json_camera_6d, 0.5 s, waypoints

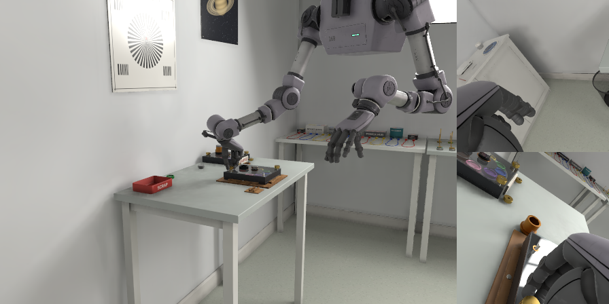R 8 63 1673, -1 98 19, 64 -14 76, 16, tips 14 31 124, 22 61 125, 5 63 125, -12 43 56, -28 40 51. L 344 11 1106, 0 98 19, 90 -8 43, 96, tips 15 12 123, 26 -105 124, 5 -107 125, -16 -106 122, -40 -102 103. Base. Camera 434, 0 -98 -19
{"right": {"position": [0.008, 0.063, 1.673], "rotation": [-0.768, -0.132, 0.627, 0.640, -0.141, 0.755], "gripper": 0.016, "thumb": [0.014, 0.031, 0.124], "index": [0.022, 0.061, 0.125], "middle": [0.005, 0.063, 0.125], "ring": [-0.012, 0.043, 0.056], "little": [-0.028, 0.040, 0.051]}, "left": {"position": [0.344, 0.011, 1.106], "rotation": [-0.435, -0.167, 0.885, 0.900, -0.083, 0.427], "gripper": 0.096, "thumb": [0.015, 0.012, 0.123], "index": [0.026, -0.105, 0.124], "middle": [0.005, -0.107, 0.125], "ring": [-0.016, -0.106, 0.122], "little": [-0.040, -0.102, 0.103]}, "base": [0.000, 0.000, 0.000]}

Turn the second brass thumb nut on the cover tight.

{"right": {"position": [0.009, 0.063, 1.674], "rotation": [-0.719, -0.130, 0.682, 0.694, -0.144, 0.705], "gripper": 0.001, "thumb": [0.016, 0.039, 0.122], "index": [0.022, 0.059, 0.124], "middle": [0.005, 0.059, 0.123], "ring": [-0.012, 0.043, 0.056], "little": [-0.028, 0.041, 0.051]}, "left": {"position": [0.344, 0.011, 1.106], "rotation": [-0.435, -0.167, 0.885, 0.900, -0.084, 0.427], "gripper": 0.096, "thumb": [0.015, 0.012, 0.123], "index": [0.026, -0.105, 0.124], "middle": [0.005, -0.107, 0.125], "ring": [-0.016, -0.106, 0.122], "little": [-0.040, -0.102, 0.103]}, "base": [0.000, 0.000, 0.000]}
